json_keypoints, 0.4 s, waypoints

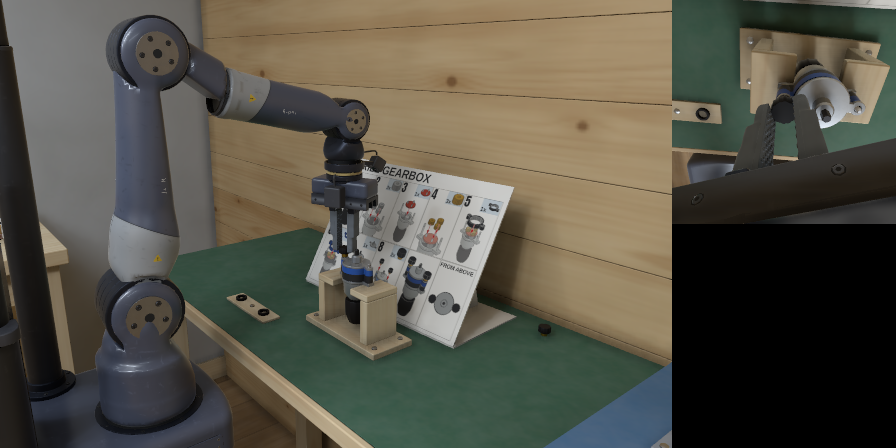R 426 -35 163, 0 0 -100, 39 -92 0, 19. Base. Camera -193 -830 492, 58 77 -28, 80 -60 -1
{"arm": {"points": [425.7, -35.3, 283.1, 418.4, -17.1, 163.1, 433.6, -53.1, 163.1]}, "base": [0.0, 0.0, 0.000]}

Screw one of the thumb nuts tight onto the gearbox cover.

{"arm": {"points": [425.5, -35.5, 283.7, 424.8, -25.5, 163.7, 426.9, -45.5, 163.8]}, "base": [0.1, -0.1, 0.000]}
